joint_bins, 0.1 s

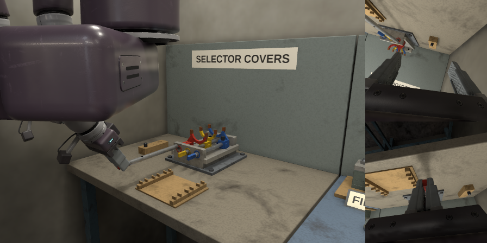R joints -47 56 36 98 68 -38 16, 358 -60 71, 48 -33 -81, 56 83 0, 7. L joints 10 41 60 78 -61 -57 10, 472 93 144, 54 -66 -53, 72 69 -12, 94. Torso joints 854. Camera -311 -296 345, 97 10 -22, 11 -99 -1

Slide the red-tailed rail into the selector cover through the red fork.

128 131 127 125 131 128 127 0 128 128 128 128 128 128 128 254 128
